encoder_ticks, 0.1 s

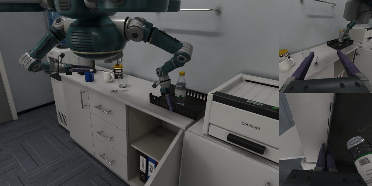R joints 29 66 -80 106 42 -75 170, 182 -359 820, -11 -32 -94, 90 -43 4, 3. L joints -46 29 26 107 130 -72 75, 199 196 1010, 50 -86 -11, -86 -51 2, 80. Torso joints 657. Camera -889 -497 1357, 88 28 -38, 30 -95 0
2380,2796,1143,3256,2530,1200,3986,3,1521,2380,2348,3265,3525,1224,2896,80,657

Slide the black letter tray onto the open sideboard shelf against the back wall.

2383,2796,1144,3251,2544,1199,3973,0,1521,2380,2347,3265,3525,1224,2896,80,657
